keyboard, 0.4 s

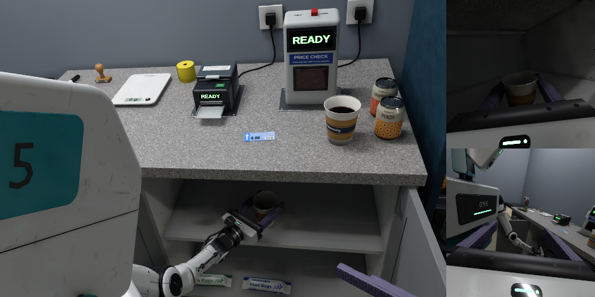R 66 488 262, -74 7 67, 66 -5 75, 128. L 39 925 895, 70 -1 71, 71 0 -70, 79. Camera 1553, -8 61 79, 99 13 0

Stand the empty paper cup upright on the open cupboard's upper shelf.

L> f16 w1 x1
